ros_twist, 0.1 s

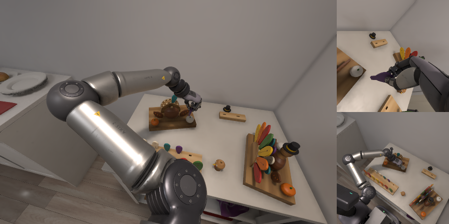R 57 -531 1042, 0 -5 -100, -98 -22 1, 1, tips 13 32 104, 19 47 105, 4 45 105, -9 36 47. Base. Head -78 45. Camera 68 -82 1456, 15 -69 -71, -98 -21 0

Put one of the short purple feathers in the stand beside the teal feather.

twist: {linear: {x: 0.011, y: -0.051, z: 0.014}, angular: {x: -0.19, y: -0.05, z: 0.64}}
gripper: {position: 0.000}
thumb: {thumb_x: 0.000, thumb_y: 0.000, thumb_z: 0.000}
index: {index_x: 0.000, index_y: 0.000, index_z: 0.000}
middle: {middle_x: 0.000, middle_y: 0.000, middle_z: 0.000}
ring: {ring_x: 0.000, ring_y: 0.000, ring_z: 0.000}
cmd_vel: {linear: {x: 0.000, y: 0.000}, angular: {z: 0.00}}
head: {pan: 0.00, tilt: 0.00}
